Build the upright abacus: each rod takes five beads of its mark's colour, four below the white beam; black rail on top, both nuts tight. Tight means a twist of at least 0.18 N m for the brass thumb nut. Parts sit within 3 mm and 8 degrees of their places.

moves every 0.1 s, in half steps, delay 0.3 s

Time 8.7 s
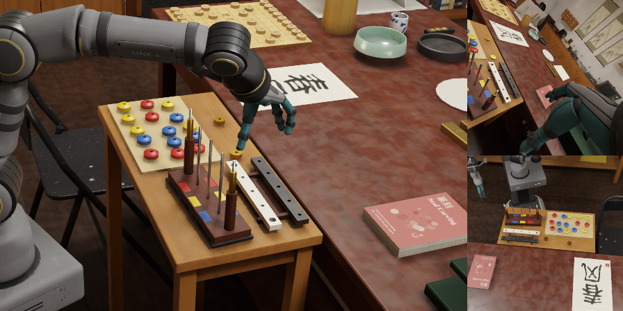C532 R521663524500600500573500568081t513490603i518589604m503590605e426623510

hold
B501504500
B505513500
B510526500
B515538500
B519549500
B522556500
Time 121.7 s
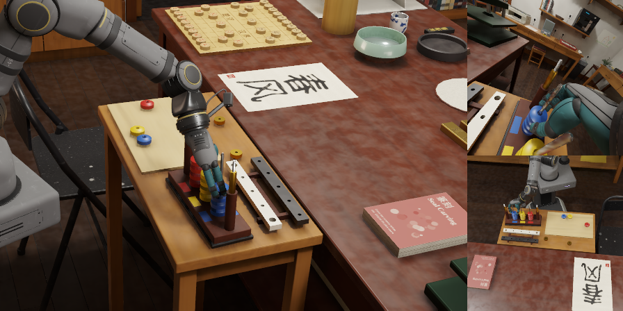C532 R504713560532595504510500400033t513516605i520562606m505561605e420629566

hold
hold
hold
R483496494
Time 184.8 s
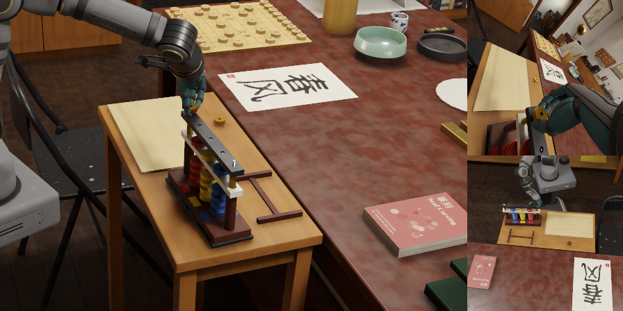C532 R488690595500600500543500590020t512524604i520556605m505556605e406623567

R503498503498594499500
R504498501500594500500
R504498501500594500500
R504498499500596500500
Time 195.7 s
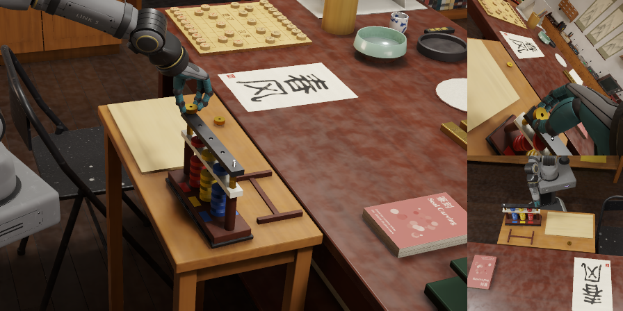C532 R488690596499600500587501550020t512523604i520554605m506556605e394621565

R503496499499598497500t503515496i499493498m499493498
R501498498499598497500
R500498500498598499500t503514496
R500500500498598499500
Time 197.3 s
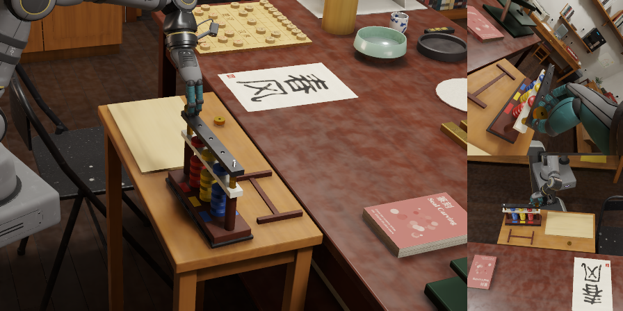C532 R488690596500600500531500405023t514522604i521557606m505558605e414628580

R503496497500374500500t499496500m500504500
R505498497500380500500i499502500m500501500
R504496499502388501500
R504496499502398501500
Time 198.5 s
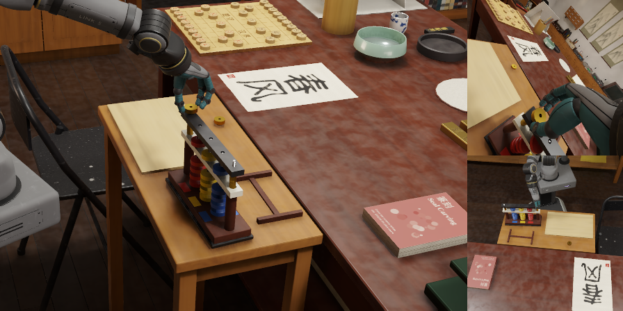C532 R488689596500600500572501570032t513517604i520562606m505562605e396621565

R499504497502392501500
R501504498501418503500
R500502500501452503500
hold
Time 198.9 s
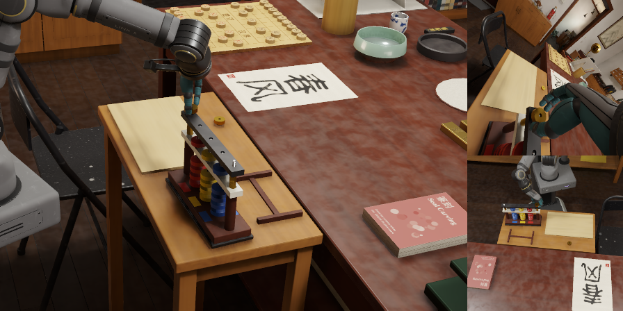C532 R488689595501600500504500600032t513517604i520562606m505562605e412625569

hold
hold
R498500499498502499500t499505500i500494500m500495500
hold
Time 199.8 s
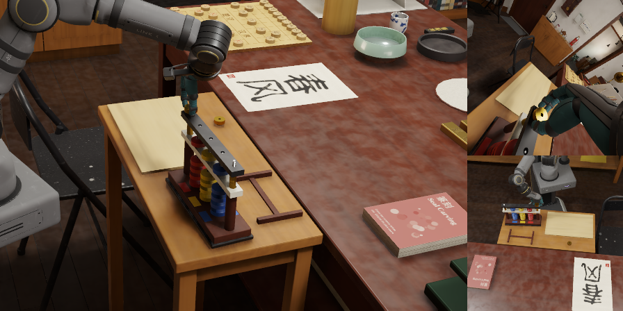C532 R488690595500600500476500597024t513521604i520556606m505557605e420630571

R500498500501580498500t502516495
R500498500500592500500t502517495i499491498m499490497
R500496500498596499500
R502496501498596499500
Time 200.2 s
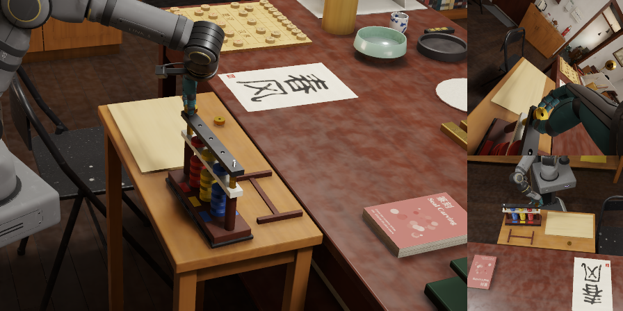C532 R488690595500600500495500600020t513523604i520555605m506557605e416627570

R503496503499596497500
R503496503501596498500
R503496503500596500500t501514496i498492498m500492497
R504496501500596500500t501513496i498493498
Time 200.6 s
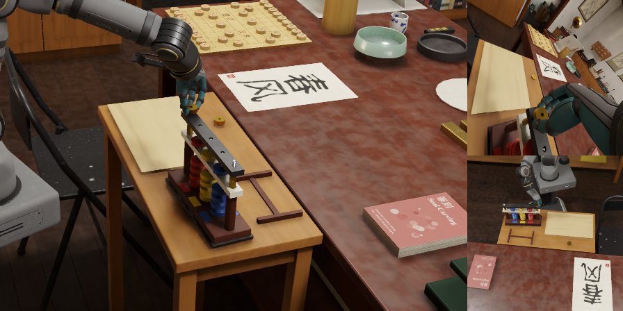C532 R488690595499600499550501586020t513523604i521554605m505556605e402622567

R504496499500596500500m500493497
R503496497501598498500t501512497i499494498
R503496497499598497500
R501496496499598497500
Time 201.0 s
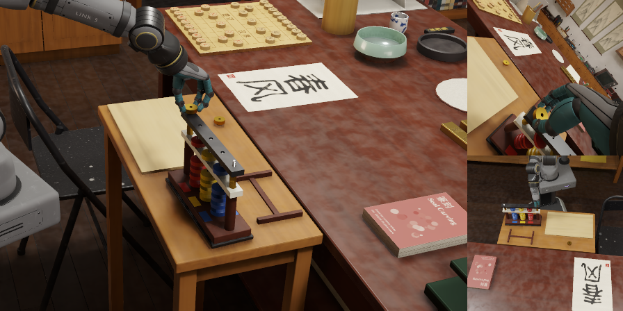C532 R488690596499600499590502544020t513523604i520554605m505556605e393621564

R501498498499598497500
R499498497499598497500
R498500499499598497500
R498500499500598500500
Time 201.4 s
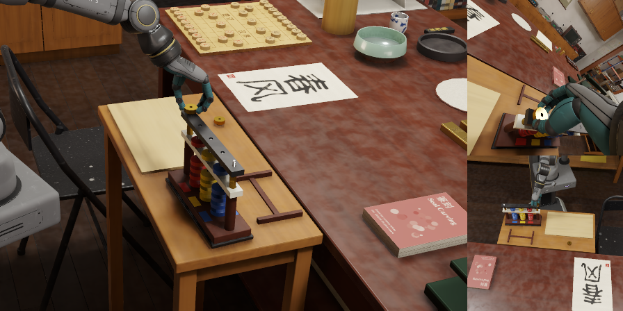C532 R488690596499600500598501479020t513523604i520555605m505556605e395621567

R498500499500598500500
R498500499500596500500
R498500499498594499500e570530538
R498500499498580499500
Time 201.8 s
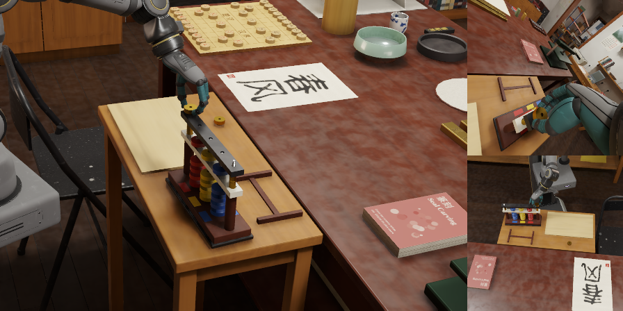C532 R488690596500600500574500433020t513523604i520555605m505556605e402623572

R498500499500558500500t500510497i499494498m500494498
R498500499500510500500t500503499i500498499m500498499
R497498501501460503500t500499500i500501500m500501500
R496498499499414502500t500499500i500501500m500501500
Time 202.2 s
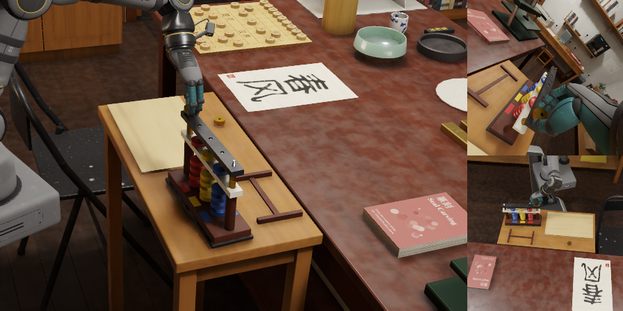C532 R488690596500600499526499403020t513523604i520555605m505556605e414628579

R498498499501388503500t499498500i500502500m500502500
R499496497500372500500t499498500i500502500m500503500
R501496498502368501500t499496500i500505500m500504500
R503496499500372500500i499504500
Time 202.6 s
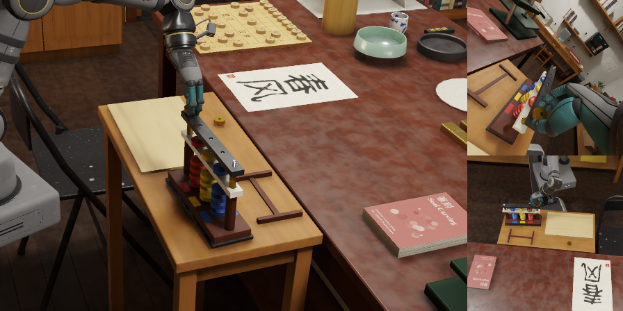C532 R488690596500600499537500407024t514521604i521557605m505558605e412626578

R503498499502378501500i499502500m500501500
R504496499502388501500
R504496499503396499500
R506496500503404499500
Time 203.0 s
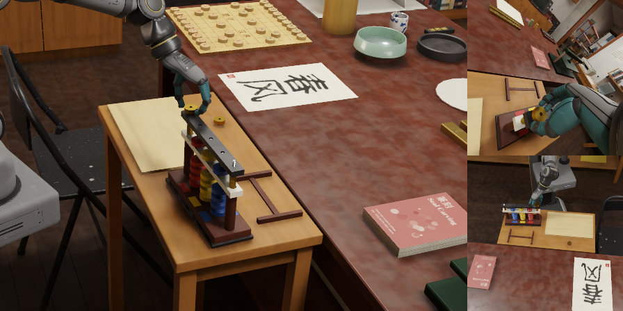C532 R488690595499600499592501460031t513518604i521561605m505561605e397621569

R504498499503404499500
R504498501502404501500
R501500503503398499500
R499500502503388499500
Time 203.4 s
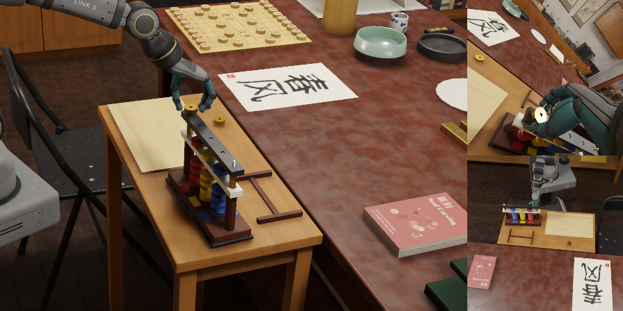C532 R488689595499600499597502524032t513517604i520562605m505562605e392621565

R500502500503378499500
R499502497502372501500
R501504498502376501500
R501504498501392503500
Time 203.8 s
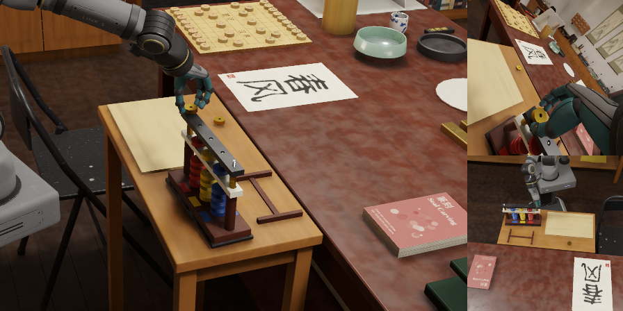C532 R488689596499600499565501576032t513517604i520562605m505562605e399621566

R501504498501418503500
R501502498499454502500
hold
hold
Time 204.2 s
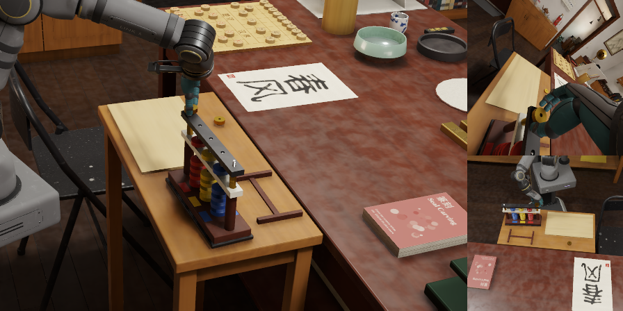C532 R488690595501600499496501600032t513517604i520562605m505562605e416627569

hold
R500498500502502501500t500505500i500495500m500495500
hold
Rt500505500i500494500m500495500
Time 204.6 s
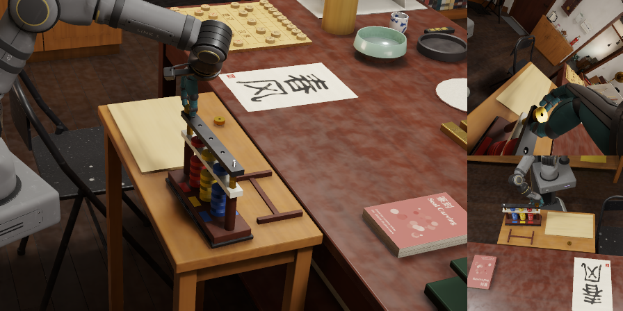C532 R488690595500600499476501597032t513517604i520562605m505562605e421629570

R502500501500506500500t500504500i500496500m500496500
R502500501500520500500t500506499i500497499m500497499
R500500500500536500500t501513496i499495498m500494497
R500500500500560500500t501518494i499492497m500491496
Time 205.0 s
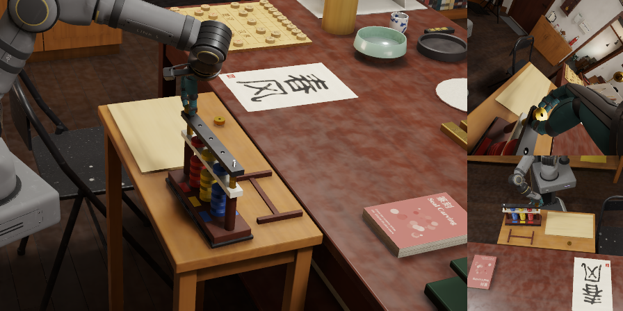C532 R488690595500600500476500597023t513521605i520556606m505557606e420629570

R500500500500580500500
R500498500500592500500t501517495i499491498m499490497
R500498500500596500500
R501496503500596500500t502517495
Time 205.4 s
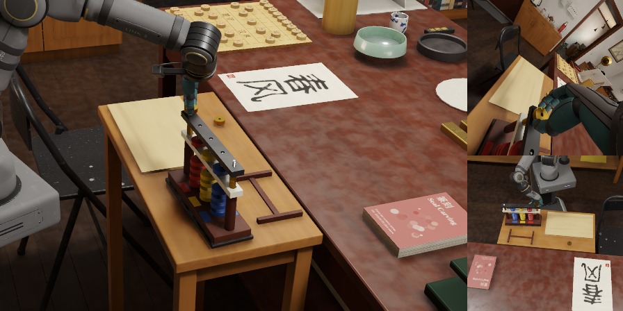C532 R488690595500600500502500600020t513523604i520555605m506556605e416627569

R503496503500596500500
R503496503500596500500
R503496503500596500500t502515496i499493498m500491497
R504496501500594500500t501514496i499494498m500492497
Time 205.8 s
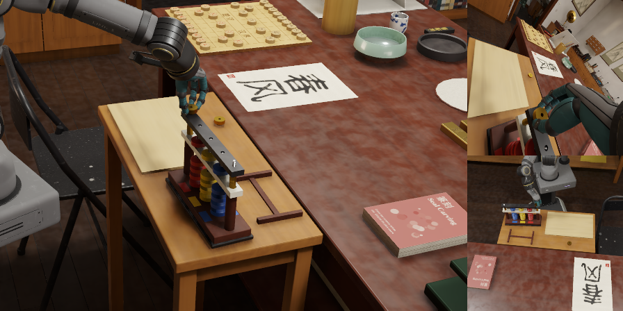C532 R488690595499600500557500582020t513523604i520554605m505556605e402622567

R504496499500592500500t501513496m500493497
R504498499498592499500i499495498
R503496497498596499500
R503496499499598497500
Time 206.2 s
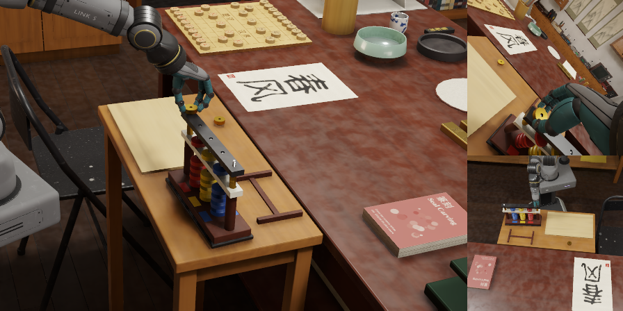C532 R488690596499600500593501537020t513523604i520554605m505556605e393621565

R501498498501598498500t502515495i499493498m500492497
R500498500501598498500t502517495m500491497
R498500499500598500500i498492498
R498500499498598499500
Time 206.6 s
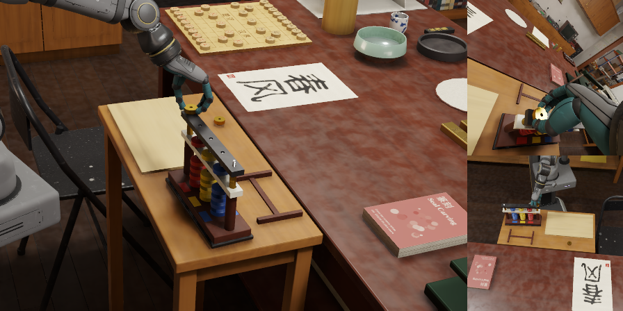C532 R488690596499600500598501481020t513523604i520555605m505556605e393621566

R498500499498598499500t501516495m499490496
R498500499500596500500
R500500500500594500500t500514496m499491497
R500500500499580502500
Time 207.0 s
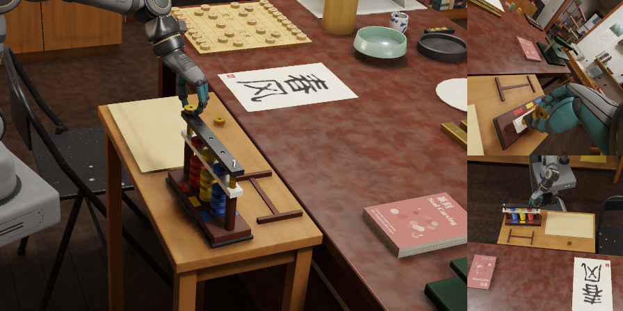C532 R488690596500600500570500429020t514524604i520556605m506557605e402622572

R500500500499560502500t500511497i499493498m500493497
R497500501499514502500t500505499i500498499m500497499
R497500501500466500500t501500500i500501500m500501500
R496498501500420500500t500499500i500502500m500501500
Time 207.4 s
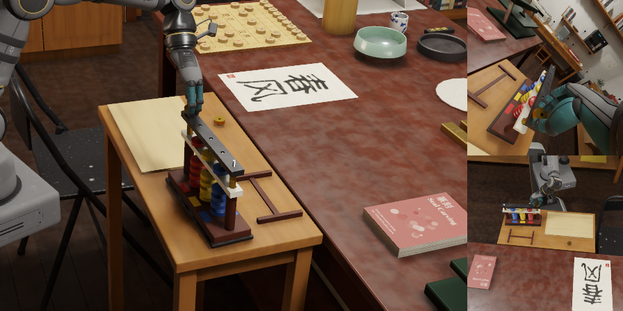C532 R488690596500600500523500403020t514523604i520555605m505556605e413627579

R498498499500390500500t499498500i500501500m500502500
R501496498500374500500t499498500i500502500m500502500
R503496497500370500500t499496500i500503500m500504500
R503496497502372501500i500503500
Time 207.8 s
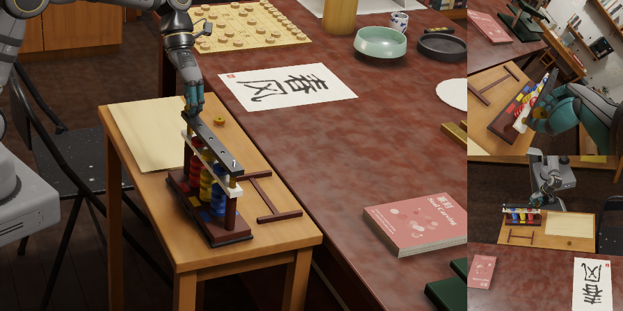C532 R488690596500600500543500410024t515522604i520558605m505558606e411626578

R503498499502378501500m500502500
R504496499503386499500t499498500
R504496499503396499500
R506496500503404499500
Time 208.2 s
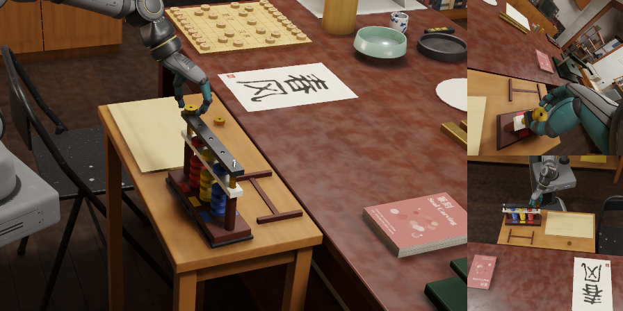C532 R488690595499600500595501467031t514518604i520561605m505562606e397621569

R504498499503406499500
R502498501501406498500
R500500500503400499500
R499500502503388499500
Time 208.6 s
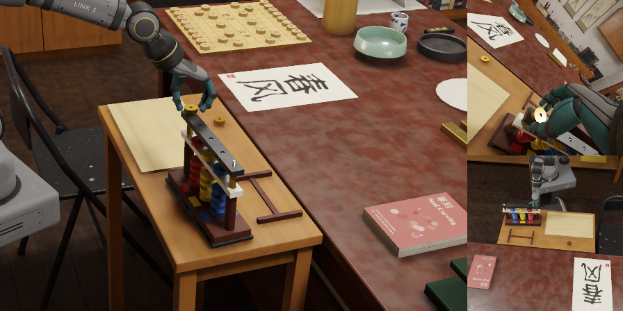C532 R488689596499600500595501530032t513517604i520562605m505562606e392621565

R500502500502378501500
R501502498503372499500
R501504498502374501500
R501504498502390501500
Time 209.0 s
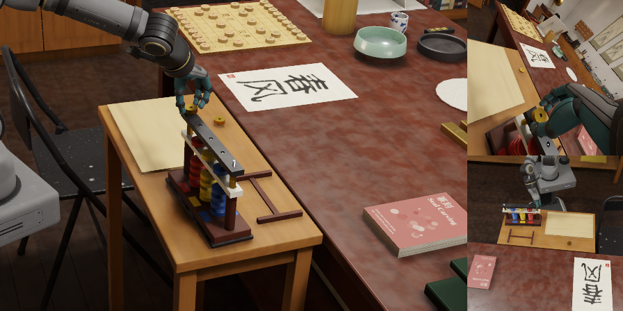C532 R488689595500600500559500581033t513517604i520562605m505562606e398621566

R501504498499414502500
R501502498499450502500
hold
R498500499
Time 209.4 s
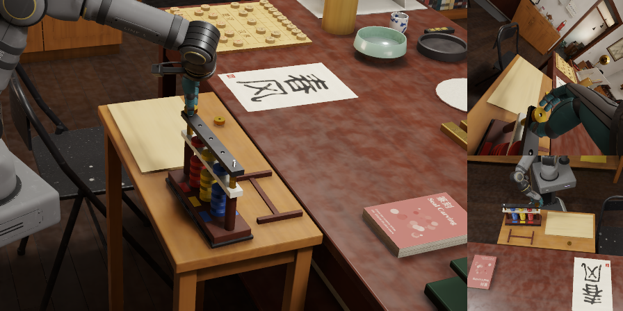C532 R488690595500600500490500600033t513517604i520562605m505562606e415627570

hold
hold
Rt500504500i500496500m501496500
R502500501501502498500t500505500i500494500m501494500
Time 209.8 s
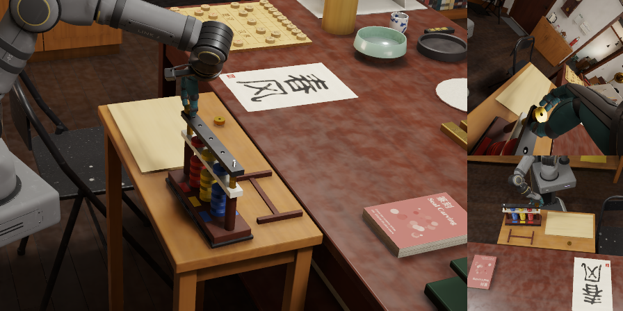C532 R488690595500600500475500597033t513517604i520562605m505562606e421630570

hold
R502500501500506500500t499504500i500495500m500495500
R500500500500518500500t500503499i500498499m499498499
R500500500500536500500t500510498i499495499m499495498
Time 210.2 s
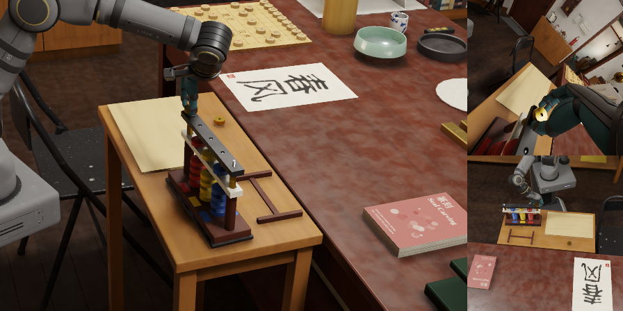C532 R488690595500600500476500597025t513520604i520558605m506558606e421629570

R500500500500562500500t501517495i499493498m499492496
R500498500500580500500t502518494i499492497m500491496
R500498500500592500500t502518494i499491497m500489496
R500498500500596500500
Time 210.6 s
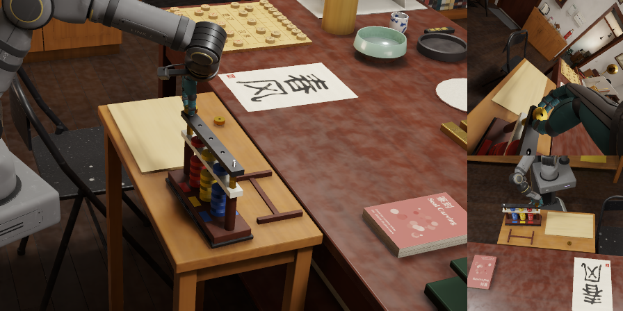C532 R488690595500600500490500599021t513522604i520556605m505557605e418628570

R501496503500596500500i498491498
R503496503500596500500
R503494503500596500500
R503494503500596500500
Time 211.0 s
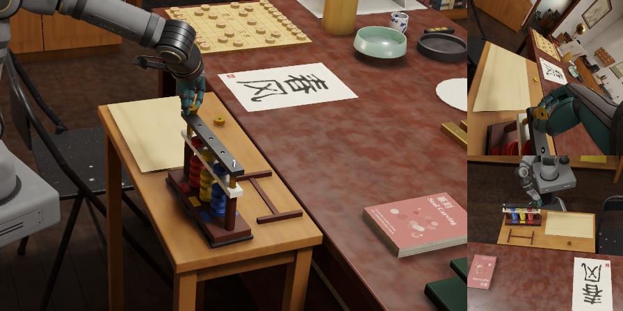C532 R488690595500600500544500590020t513523604i521555605m506556605e406623568

R504496501500594500500t502516496i499492498m499491497
R504496501500594500500t502514496i499493498m499492497
R504496499500594500500i499494498
R503496499501596498500t501513496m500493497
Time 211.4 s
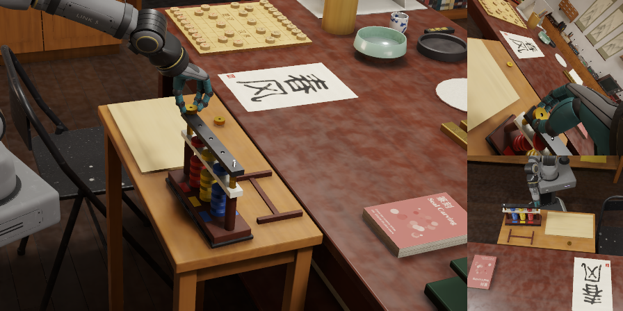C532 R488690596499600500587501550020t513523604i520555605m506556605e395621565

R503496499499596497500t501512497m500493498
R501498498499598497500
R500498500498598499500
R498500499500598500500
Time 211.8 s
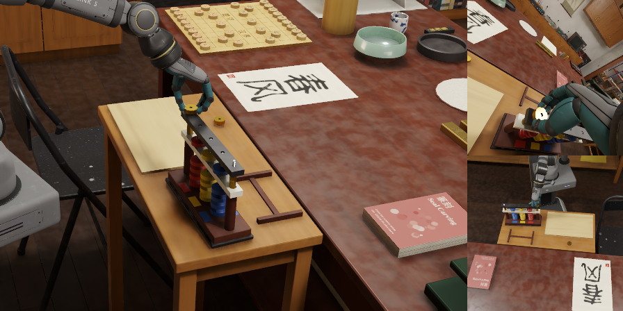C532 R488690596499600500600501495020t513523604i520555605m505556605e392621565

R498500499500598500500
R497500501500598500500
R497500501500598500500
R497500501500596500500e572532538
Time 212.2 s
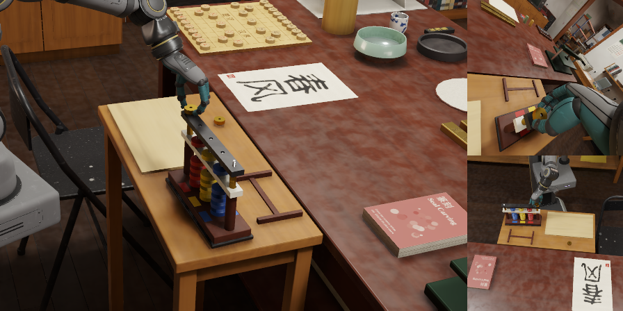C532 R488690596500600500580500440020t513523604i520555605m505556606e399622570

R500500500500582500500
R500500500499560502500t501509498i499495499m500494498
R500500500499514502500t500503499i500498499m500498499
R497500501499466502500t500499500i500501500m500501500
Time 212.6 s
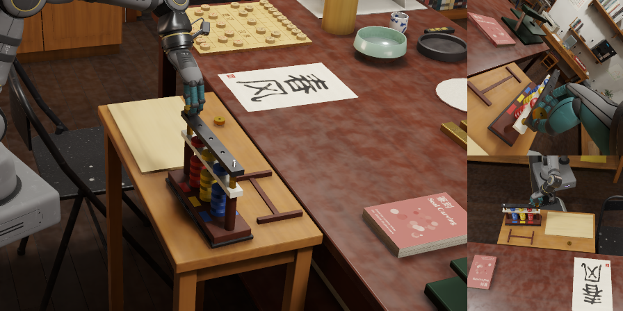C532 R488690596501600500533500406020t513523604i520555605m505556606e410626577

R497498501500420500500t500499500i500501500m500501500
R498498499502390501500t500498500i500502500m500502500
R501496498502376501500t499498500i500502500m500502500
R501496498500370500500t499495500i500504500m500505500
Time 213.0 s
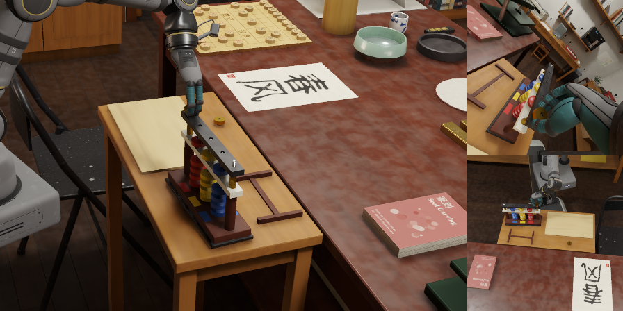C532 R488690596500600500529500404023t514522604i521557605m505558606e415628579

R503496499500374500500t499496500i499504500m500503500
R503498499500378500500i499502500m500502499
R505496497502388501500t500499500
R506496500503396499500
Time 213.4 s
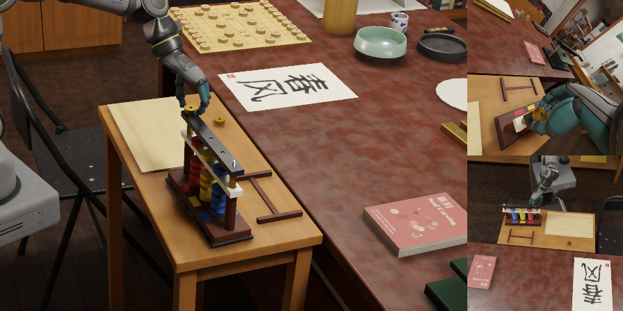C532 R488690596499600500591501459032t513518605i520561605m505562606e397621569

R506496500503404499500
R504498499501406498500
R502500501501406498500
R502500501502400501500
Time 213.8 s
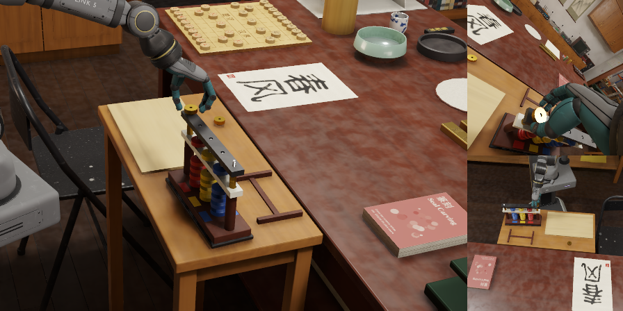C532 R488690596499600500599501516033t513517604i520562605m505562605e392621565

R499502502502390501500
R500502500502378501500
R500502500502370501500
R501502498502374501500m500499500
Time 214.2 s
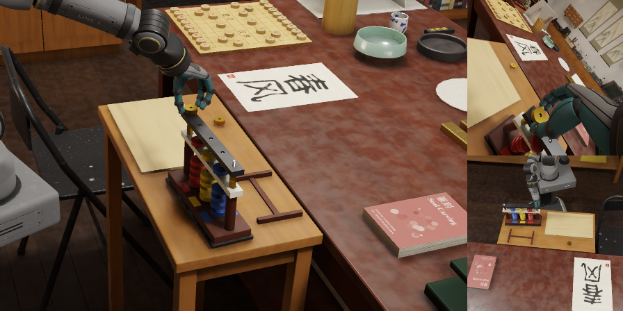C532 R488690595500600499573501568033t513517605i520562605m505562605e396621565

R501504498502390501500
R499504497502416501500
R499502497499450502500
R500500500499478502500
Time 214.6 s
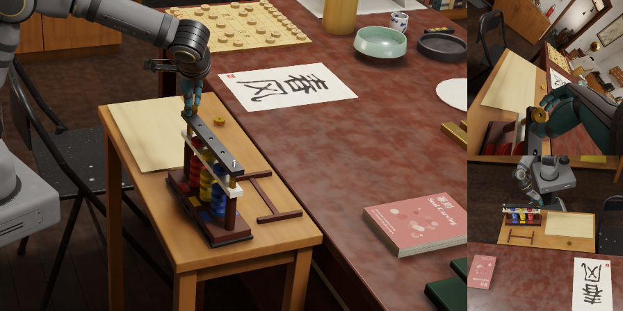C532 R488690595501600500505500600033t513517605i520562605m505562605e411625569

hold
R500500500
R500500500
Rt500504500i500496500m500497500
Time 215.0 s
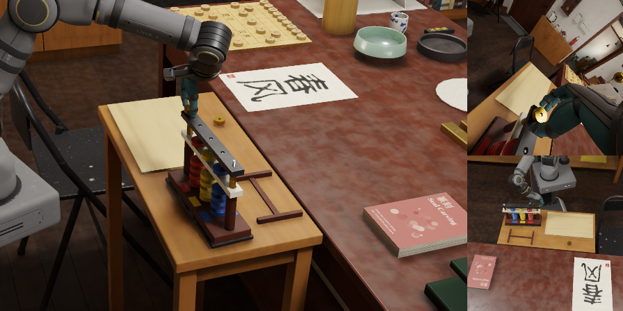C532 R488690595500600500476500597032t513517605i520562605m505561605e420629570

Rt500505500i500495500m500495500
R500500500500502500500t500505500i500495500
Rt500505500i500495500m500495500
R500500500500508500500t500504499i500498499m500499499
R500500500500522500500t501510497i500495498m500496498
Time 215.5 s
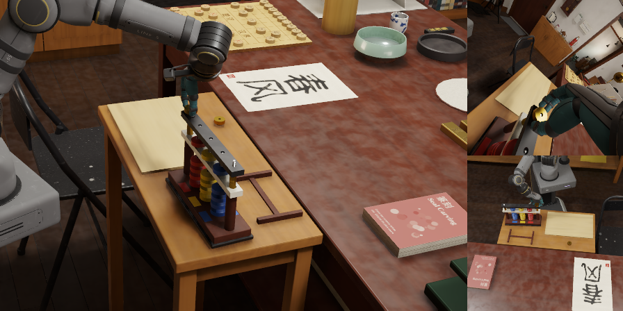C532 R488690595500600500476500597025t513520605i520558605m505558605e421629570

R501500498500542500500t501517495i499492498m500493497
R500498500500566500500t502517495i499492498m500492497
R500498500500582500500t502517495i499491498m500491497
R500498500500592500500m500490497
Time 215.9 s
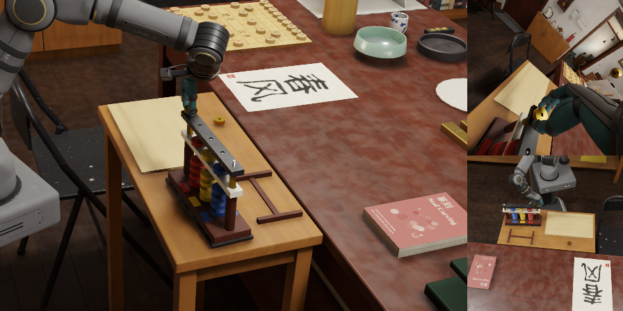C532 R488690595500600500488500599021t513523604i520555605m505557605e418628569

R502498501500596500500
R501496503500596500500
R501496503500596500500
R503496503500596500500
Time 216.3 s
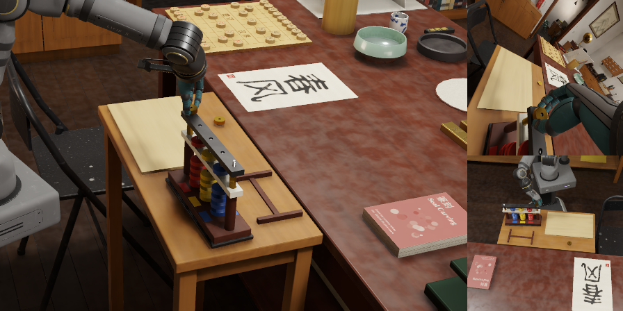C532 R488690595500600500533500594020t513523604i521555605m506557605e409624568

R503496503498596499500
R504496501498594499500
R504496499500592500500t502515495i498493498m499492497
R503496499500594500500t502515496i498494498
